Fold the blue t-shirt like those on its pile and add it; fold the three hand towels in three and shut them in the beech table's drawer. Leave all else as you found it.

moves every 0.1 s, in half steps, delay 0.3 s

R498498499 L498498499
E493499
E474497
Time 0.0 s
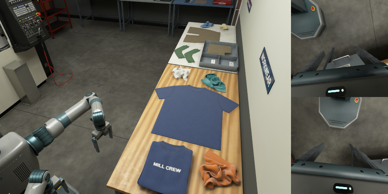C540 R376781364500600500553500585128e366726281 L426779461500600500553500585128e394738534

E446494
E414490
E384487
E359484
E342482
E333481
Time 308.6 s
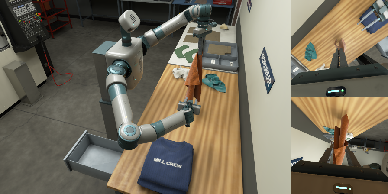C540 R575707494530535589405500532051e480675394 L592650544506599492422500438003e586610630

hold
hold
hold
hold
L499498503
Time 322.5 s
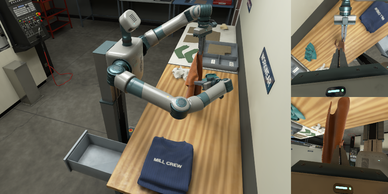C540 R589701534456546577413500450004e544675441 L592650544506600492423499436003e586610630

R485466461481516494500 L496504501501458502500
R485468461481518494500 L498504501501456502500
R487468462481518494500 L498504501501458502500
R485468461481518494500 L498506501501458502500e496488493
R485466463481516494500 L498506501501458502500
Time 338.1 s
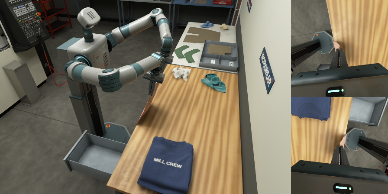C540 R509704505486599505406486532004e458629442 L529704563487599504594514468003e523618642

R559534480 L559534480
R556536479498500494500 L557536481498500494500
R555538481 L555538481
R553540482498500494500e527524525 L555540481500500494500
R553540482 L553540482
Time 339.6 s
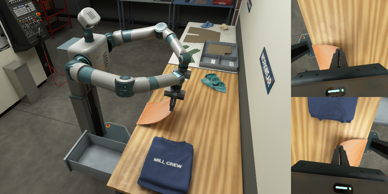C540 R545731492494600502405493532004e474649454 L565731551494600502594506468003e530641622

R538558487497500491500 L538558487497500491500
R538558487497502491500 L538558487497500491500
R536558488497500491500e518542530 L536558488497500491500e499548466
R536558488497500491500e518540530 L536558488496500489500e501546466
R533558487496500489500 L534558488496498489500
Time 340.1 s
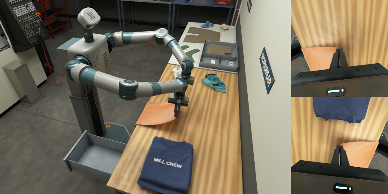C540 R553743490499600501405499532004e477656457 L573743548499600500595501468003e531648618

R532560489496500489500 L532560489496500489500
R531562492496500487500 L530560490496500489500
R528562490494500487500 L528562490496500487500
R525560492496500487500 L525560492496500487500
R521556493496500489500 L521556493496500489500
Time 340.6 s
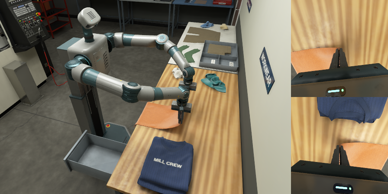C540 R561755487505600499405505532004e479664462 L581756545506600498595494468003e531657612

R517546494496500489500 L517548494496500489500e494540481
R511538496497500491500 L511538496497500491500e494530483
R507526496 L508526497497500492500
R503516497498500494500 L504514499
R500508500 L500506500
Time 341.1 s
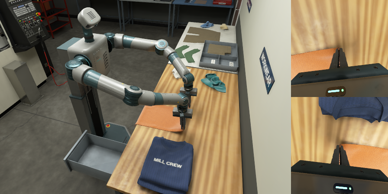C540 R567768485513599496406514532004e480673465 L587768544513599495594486468003e530667609

L498502501499500498500
hold
hold
hold
hold
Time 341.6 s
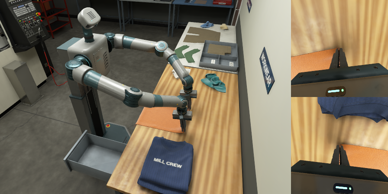C540 R568773485516598494407517531004e480675466 L588772543516598494593483468003e530669608

hold
hold
hold
R496494499500502500500 L495496504
R494492500 L493492504
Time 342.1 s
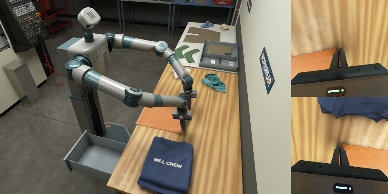C540 R568773485517598494407517531004e480675466 L588773543517598494593482468003e530669609

R488486502e502490499 L489486506
R485480505 L485480507
R479472507499500498500 L479472507
R473466509 L473466509499500498500
R468464511499500496500 L468464511499500496500
R464462512499500496500 L464462512
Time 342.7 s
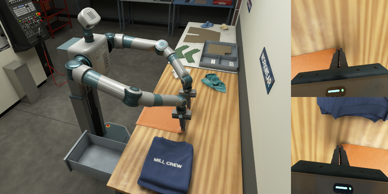C540 R567770485517598494407518532004e479672463 L586770544517598494593482468003e530666611

R462462513498500494500 L462462513499500496500
R458462514498500494500 L460460513498500494500e503456522
R458462514498500494500 L458462514498500494500
R456462515498500494500 L456462515497500492500e501464534
R455462515497500492500 L455462515497500492500e501480542
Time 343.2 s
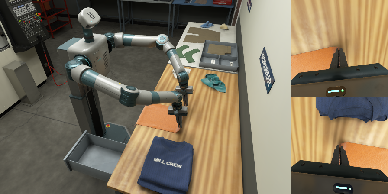C540 R560763488520598493408521532004e475665456 L580763546520598493593479469003e531657619

R454464513497500491500 L453464516497500491500
R453468516496500489500 L455466515496500489500
R452474514496500489500e479472475 L452474514496500489500
R453482516496500487500e483478480 L452482514496500487500
R455488515496500487500e483490480 L452490514496500487500
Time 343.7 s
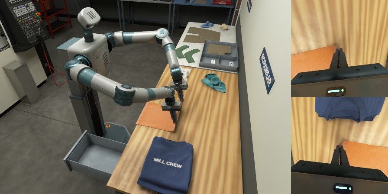C540 R552756490526596491409527531004e471659450 L572756549526596491591473469003e532650625

R453500516495500485500e486504484 L453500518495500485500
R454510513494500483500 L455510517494500483500
R452520514494500481500 L453518516494500481500
R453526516493500479500 L452526514493500479500
R453530516492500477500 L453530516492500477500e503560516
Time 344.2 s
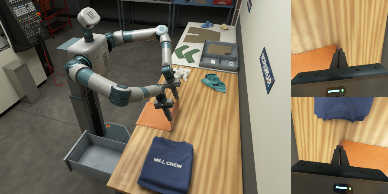C540 R542753493535593488412537530004e467655444 L562753552535593488588463470003e531646632

R455532515492500477500 L455534515492500477500e503576522
R456532515492500477500 L456532515492500477500
R458532514493500479500 L458532514492500477500
R458534514493500479500 L460532512492500477500
R460534512493500479500 L460534512493500479500
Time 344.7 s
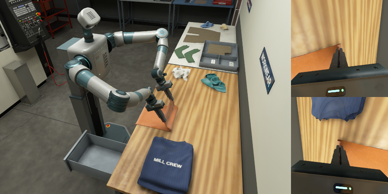C540 R533759496549585483419552528004e464662441 L553760555549586484581448472003e532654636

R461534511493500479500e499556509 L461534511493500479500
R464534512494500481500e499556511 L461536511494500481500e490584508
R466534512494500483500 L463536510494500481500e486594515
R468534513494500483500 L468534511494500483500e484590514
R473530509493500485500 L473528509495500485500e487566506
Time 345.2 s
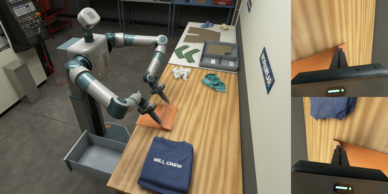C540 R525767499561576479428565525004e462674441 L545767558561576479572435475003e531668637

R479524507494500489500 L479522507496500487500
R484516503497500492500 L485516505
R491510503498500494500 L490512501498500494500
R494506502 L494506502
hold
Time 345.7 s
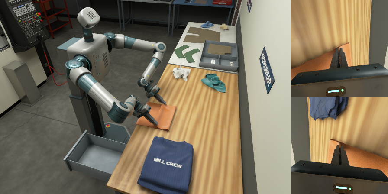C540 R519773501569568476435573522004e462685444 L539773559569568477564427478003e529684639

hold
R498498501
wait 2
R498496501500500500504 L500498500500500500510
R498496501500500500507 L500496500500500500507
R500494500 L502494499
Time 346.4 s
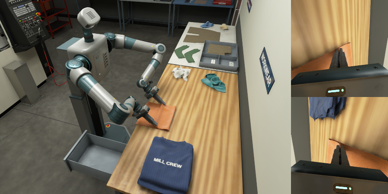C540 R518775501570567476437574522004e462687444 L538775560570567476563426478003e528687638

R500494500500500500508 L500492500500500500508
R500492500 L500492500
R498490501500500500504 L500490500498500501504
R496488501 L496490501
R491488503 L491488503
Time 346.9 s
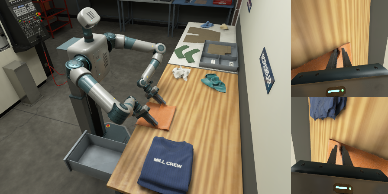C540 R519774501570567476436574522019e462687444 L539774559570567476564426478019e528686638

R477488508 L475488508
R464488512499500498509 L464486512499500498509
R455486515e498508501 L455486515e499508496
R449484517499500498511e499510503 L451484517499500498511e498508494
R449480517499500496500e501510504 L449480517499500496500e497510492
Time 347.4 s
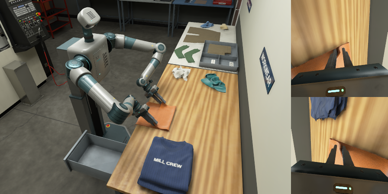C540 R517772502570567476436574522032e461686444 L537772560570567476564426479032e528686639

R449478517498500494513e499516504 L449478517499500496512
R449478517498500494500e500518506 L449476517498500494500
R451478517498500494513e501518510 L453478516498500494514
R455480515498500494500 L455480515498500494500
R459482516498500494508 L458484514500500494508
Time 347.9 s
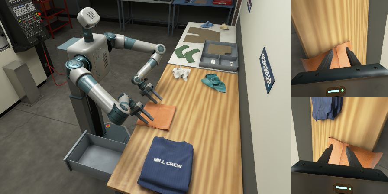C540 R506768505572565476438576521056e461689444 L527769564571566475562424479055e528688639

R465486514 L464486512
R472490511499500496503 L472490510499500496503e490528501
R481494506 L481492506499500496500e491524505
R486496503e490518501 L487496506
R492496503 L491496503
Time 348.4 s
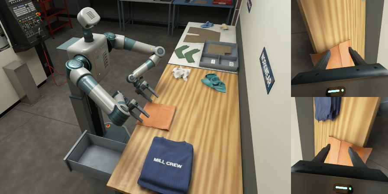C540 R498765508574563476441578521080e461693446 L518765566574563474559422480080e526692637

hold
hold
R498498501
hold
hold
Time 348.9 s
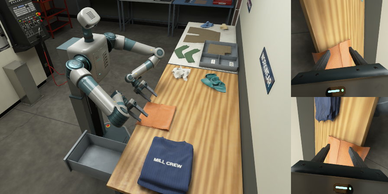C540 R496764509574562475441578520080e460696447 L516764567574562474558421480080e525696637

hold
B499500500
B491500500
B476500500
L494496502 B459500500
B449500500
B447500499
B454500499
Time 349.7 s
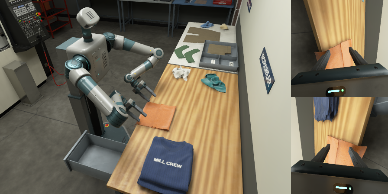C540 R489765511574562475441578520080e452696449 L509765570574562474559422480080e517696640

B467501500
B485501500
hold
hold
hold
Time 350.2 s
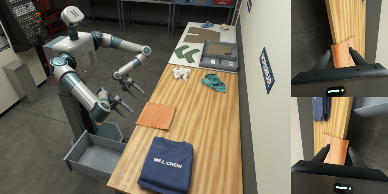C540 R468764518575562475442579520080e433696455 L488764577575561474558421480080e499696646

hold
hold
hold
hold
hold
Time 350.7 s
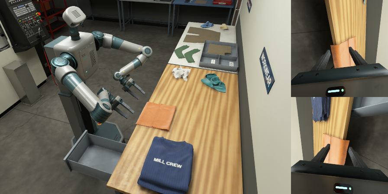C540 R469764518574562475442578520080e433696456 L489764576574562474558421480080e499696647

hold
hold
hold
R498502501499500498503e492508496 L498502501499500498503e496508506
R500506500499500496507e486520496 L497506499499500496507e491520511
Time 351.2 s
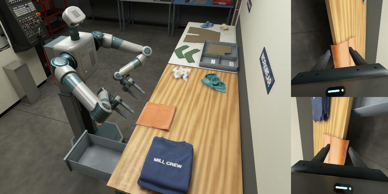C540 R469764518574562475441578520080e433696456 L489764576574562474558421480080e499696647

R500514500497500492500e480532496 L499514498497500492500e486534513
R500520500497500491505e477542501 L499520498497500491505e481544513
R498526501495500487500e476548504 L499524498495500487500e478548510
R498528501495500485506e474550505 L497528499495500487506e475552508
R500530500495500485500e473550507 L497530497495500485500e475552506
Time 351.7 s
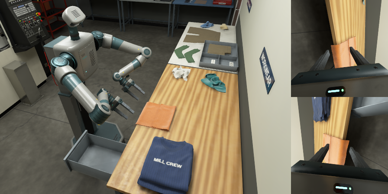C540 R469766518576560474443580520092e431699456 L489766576576560474556420481092e497699648

R500530500495500485506e471550508 L499530496495500485506e473552507
R500530500495500485500e471548508 L499530496495500485500e472550505
R498530501495500485505e469546508 L497530497495500485505e471548508
R498528501495500485500e471544508 L497528497495500485500e471546508
R498526501495498487500e471540508 L497526497495500487500e471542508
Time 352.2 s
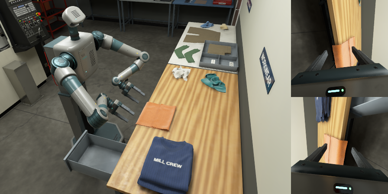C540 R469772517581551472452586517104e426709457 L489772575581551472548414483104e492709649

R500520500496498489500e472534503 L497518497496500489500e476536510
R500514500e475526500 L497512499e479526513
R498506501499500496500 L498506501499500496500
L498502501
hold
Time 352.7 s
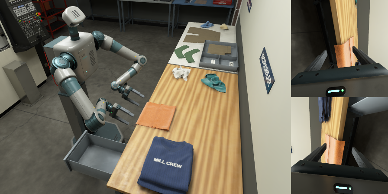C540 R470778517586541471461591514109e418720459 L489778574586541471539409486109e485720651

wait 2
R500500500e492504496 L500500500e496502508
R503502497500500500503e485508494 L504502499500500500503e493506515
R509506495e480510492 L510506499e490510520
R513510494499500498505e478510493 L514508497499500498503e489510523
R520512491e474512492 L520512495e486512526
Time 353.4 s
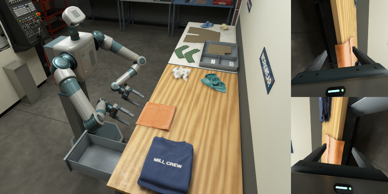C540 R470779517586541471461591513109e417721459 L489779574586541471539409487109e484721652

R524516490500500500503e470514491 L525516494500500500503e482514529
R528514488e478508491 L531516492
R529514486498500501500 L531512492
R532508487 L533508491
R536504488 L534502488497502499500
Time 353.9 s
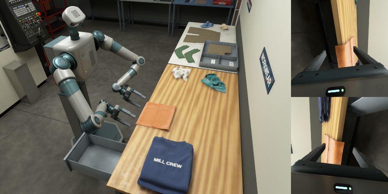C540 R474781516586541470462591513117e411724457 L493781573587541471539409487117e481725657

R540500486 L540500486
R542498486 L542498486
R542498486e517480494 L542498486500500500500
R540498486e518480496 L540498486
R532498489 L530498490
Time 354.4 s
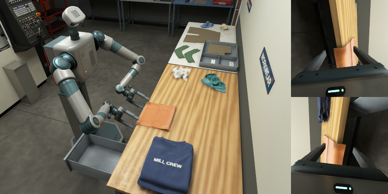C540 R481783513586540470462591513117e412722456 L501783571587540470538408487117e482723658

R521496493500498500496 L521498493500500500496
R508494497 L508496497
R498490501500500500494 L500490500500500500495
R492486503 L492486503
R491482503500500500495 L491482503500500500494e506492500
